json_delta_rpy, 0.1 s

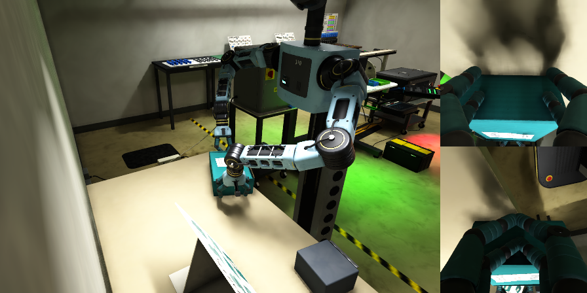R 344 -181 46, 10 39 -91, -97 23 0, 0, tips 19 -1 129, 19 7 131, -19 9 133, -19 2 126. L 414 114 44, -10 -38 -92, 97 -24 -1, 80, tips 18 48 131, 19 -48 131, -19 -49 131, -19 48 131. Base. Camera 748 928 689, -29 -84 -46, -94 33 -1

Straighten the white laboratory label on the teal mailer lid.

{"right": {"position": {"x": 0.1, "y": 0.0, "z": 0.9}}, "left": {"position": {"x": 1.0, "y": 0.0, "z": 2.0}}}
